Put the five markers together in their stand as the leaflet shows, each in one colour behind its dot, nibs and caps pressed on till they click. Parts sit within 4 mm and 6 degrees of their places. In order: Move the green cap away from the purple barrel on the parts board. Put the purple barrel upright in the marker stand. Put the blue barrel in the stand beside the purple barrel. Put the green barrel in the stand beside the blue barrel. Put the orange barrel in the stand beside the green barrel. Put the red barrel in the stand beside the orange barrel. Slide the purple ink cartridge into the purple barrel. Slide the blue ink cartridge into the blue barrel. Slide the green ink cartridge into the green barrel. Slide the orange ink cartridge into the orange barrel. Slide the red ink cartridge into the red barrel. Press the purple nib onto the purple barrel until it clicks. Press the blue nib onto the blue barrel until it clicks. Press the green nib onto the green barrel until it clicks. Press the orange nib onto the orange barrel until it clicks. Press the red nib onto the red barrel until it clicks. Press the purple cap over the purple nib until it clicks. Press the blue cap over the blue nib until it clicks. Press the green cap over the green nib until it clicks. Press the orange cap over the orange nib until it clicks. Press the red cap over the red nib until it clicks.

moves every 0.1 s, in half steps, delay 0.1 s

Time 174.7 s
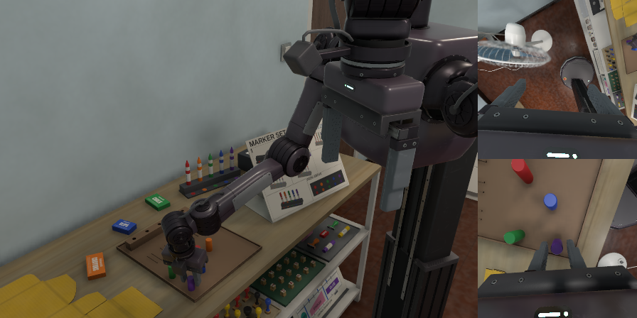C526 R467704472508597521593500462032e535623506 L534559357500600500467500594110e609493370

hold
hold
R500500503
R500500503
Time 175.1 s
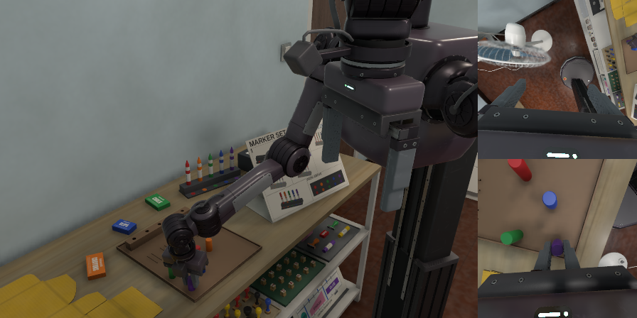C526 R467705472508598520593500462019e536623505 L534559357500600500467500594110e609493370

hold
R503496503
R501476507
R499456517
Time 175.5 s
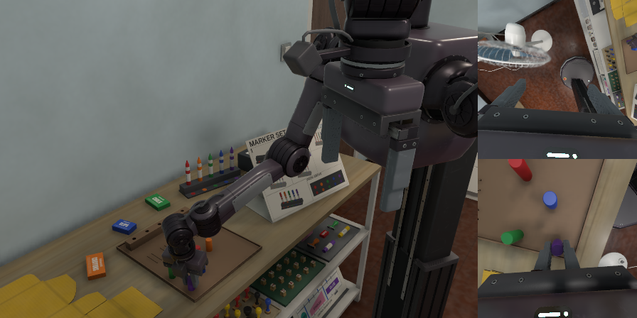C526 R467704472508598520593500462019e536623505 L534559357500600500467500594110e609493370

R496448552500502500500
R492450590499504499500
R488454615499506499500
R490460624501506499500
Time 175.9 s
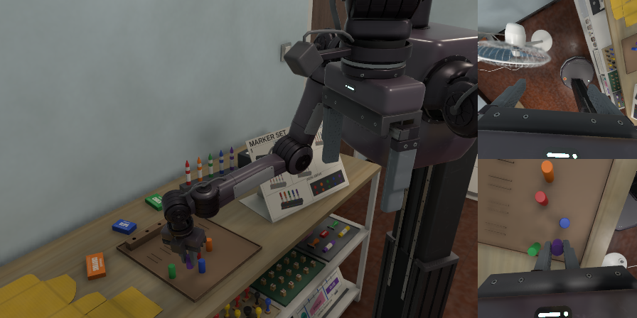C526 R464692489508598519592500460019e540626517 L534559357500600500467500594110e609493370

R493464627501506499500
R496468627501506499500
R499470627500506500500
R501470628500506500500
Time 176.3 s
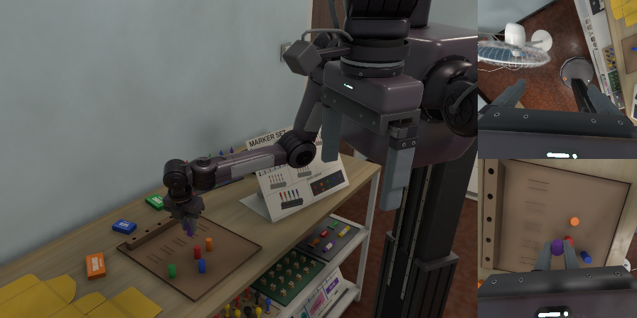C526 R463685513510598519590500456019e544627526 L534559357500600500467500594110e609493370

R507470628503506500500
R510472628503506500500
R513474628500506500500
R516476626500506500500
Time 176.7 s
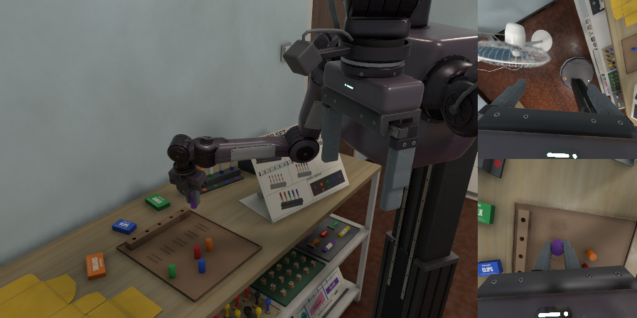C526 R464679542510598519588500452019e549626534 L534559357500600500467500594110e609493370

R520476624501506499500
R523476624501508499500
R529478625500508500500
R531478625501506501500
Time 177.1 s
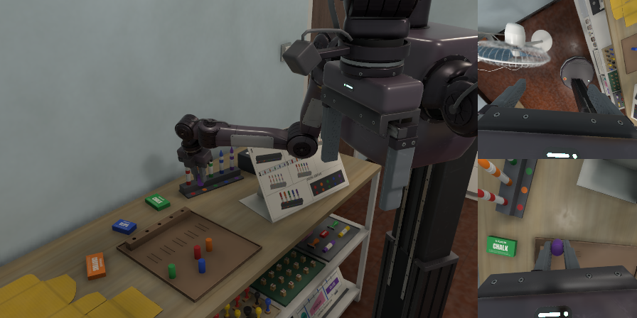C526 R469674569512598518585499447019e550625539 L534559357500600500467500594110e609493370

R536478624503506500500
R539480621501506499500
R541480621500506500500
R543482620501506501500
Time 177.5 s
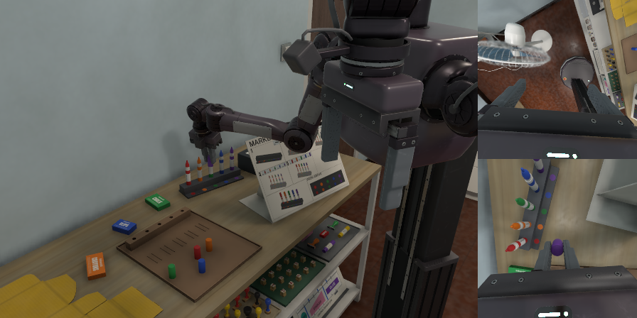C526 R478669600513598517582499443019e549623546 L534559357500600500467500594110e609493370

R547484619503506500500
R552486618501506499500
R553488613500506500500
R551494602501506501500
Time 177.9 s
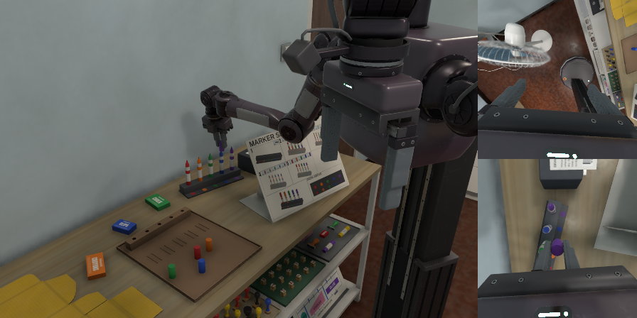C526 R488667627514598516579499439019e546618555 L534559358500600500467500594110e609493370

R537508571
R523518538501502499500
R512512513
R504502502
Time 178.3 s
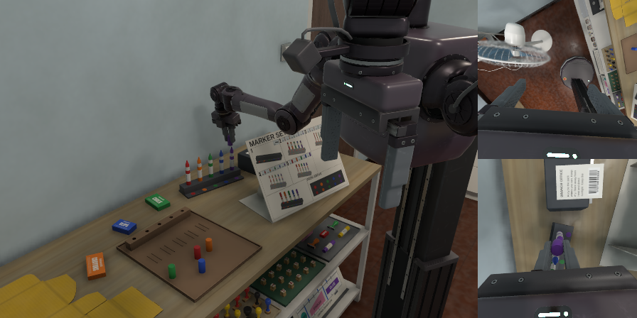C526 R494669637514598516578499438019e545615559 L534559358500600500467500594110e609493370

hold
hold
hold
R507506496
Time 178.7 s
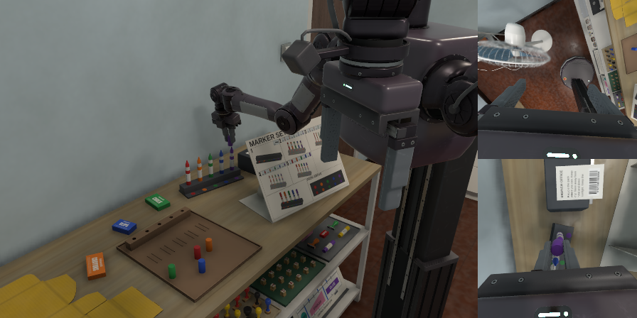C526 R494670637514598517578499438019e545614560 L534559358500600500467500594110e609493370

R510514493
R509520495
R506524497
R503526497
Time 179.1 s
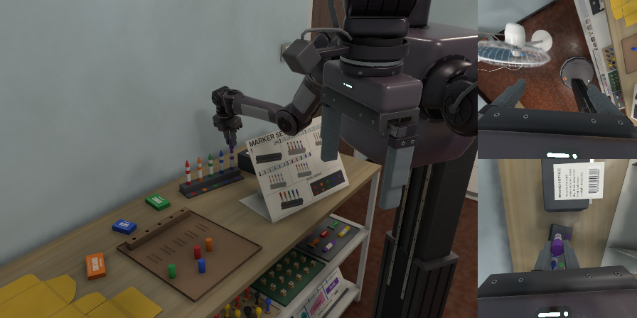C526 R495673637514598517578499438019e546615559 L534559358500600500467500594110e609493370

R501524499
R501518499
R501512499
R501510499
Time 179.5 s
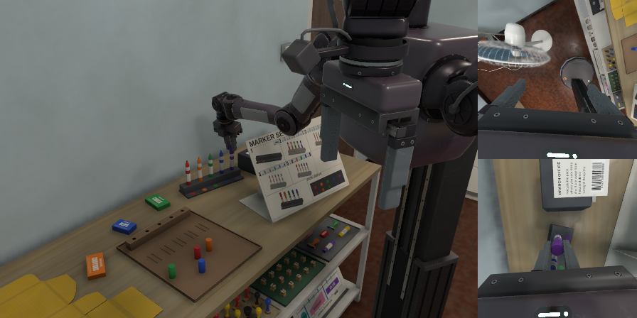C526 R495679637514598517578499438019e545615559 L534559358500600500467500594110e609493370

R503512497
R503516497
R503518497
R504520499
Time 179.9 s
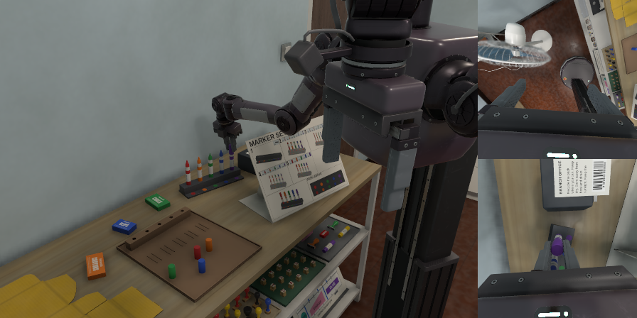C526 R495679637514597518578500438019e544615559 L535559357500600500467500594110e609493370

R504520499
hold
hold
R503496500
R504490499
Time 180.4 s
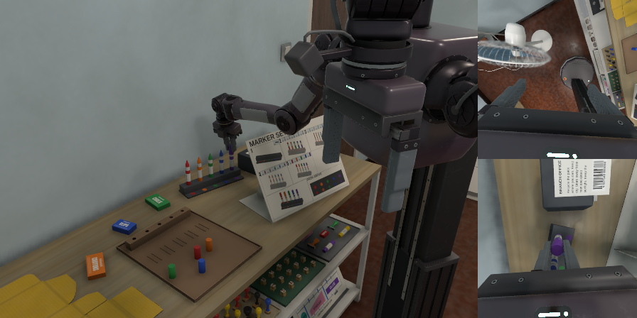C526 R494679637514597518578500438019e544615559 L535559357500600500467500594110e609493370

R504490502
R504494499
hold
hold
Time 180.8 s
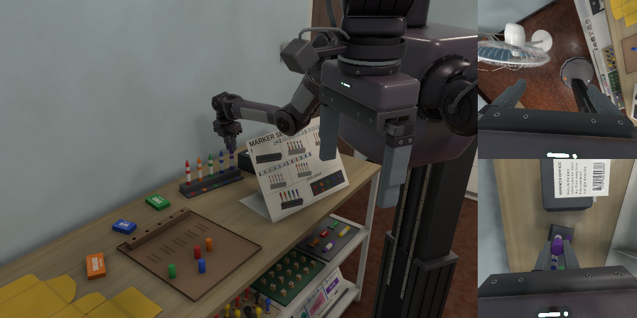C526 R495678637514598517578499438019e545615559 L534559358500600500467500594110e609493370

hold
hold
hold
R501502499
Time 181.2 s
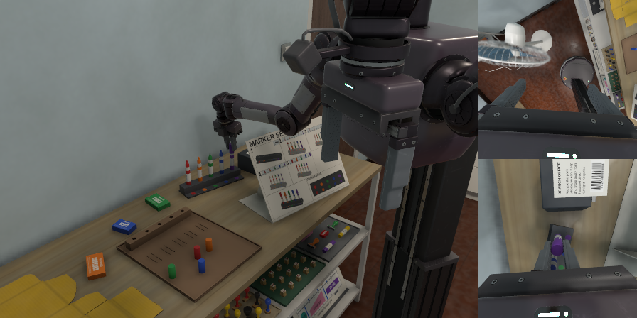C526 R495678637514598517578499438019e545615559 L534559358500600500467500594110e609493370

R503506497500500500514
hold
hold
hold
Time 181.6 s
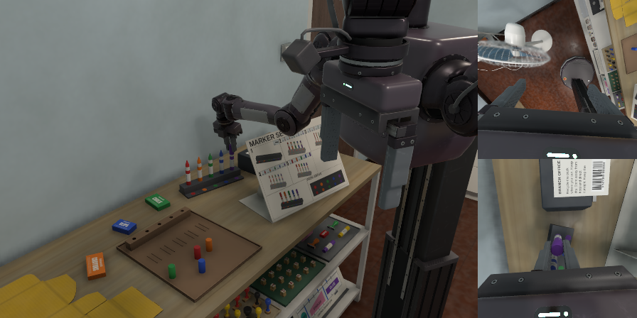C526 R495679637514598517578499438019e545615558 L534559358500600500467500594110e609493370

hold
hold
R503494500
R503472500
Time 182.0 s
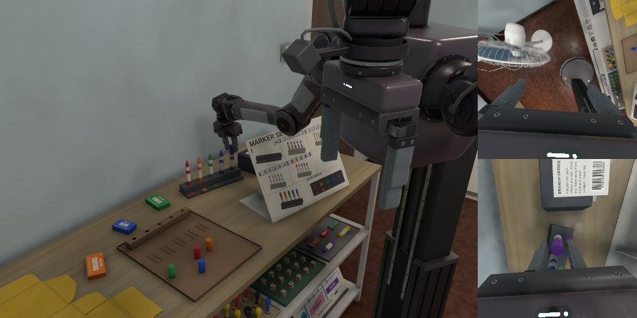C526 R495679637514598517578499438033e545615559 L534559358500600500467500594110e609493370

R499450493
R482448462500494500500
R464462427500490500500
R452482401500488500500
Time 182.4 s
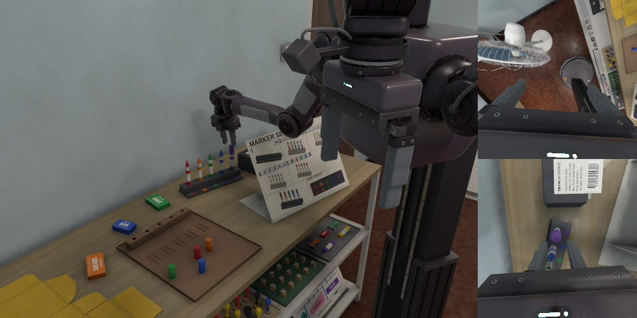C526 R492670631513598517580500440033e546617557 L534559358500600500467500594110e609493370

R448498388499484501500
R450506381499484501500
R454510380499484501500
R459512379499484501500
